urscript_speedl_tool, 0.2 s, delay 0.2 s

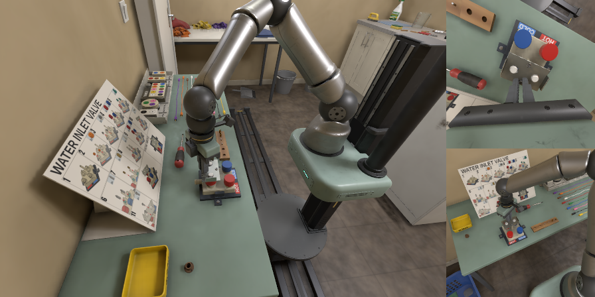R -48 469 432, 0 100 0, 59 0 -81, 7. Base. Camera 1379, 2 67 74, 100 -3 0

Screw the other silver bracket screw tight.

speedl(in_tool([0.002, 0.000, -0.001, 0.01, 0.00, 1.48]), a=5)
rq_move(254)
set_base([0.000, 0.000, 0.00])
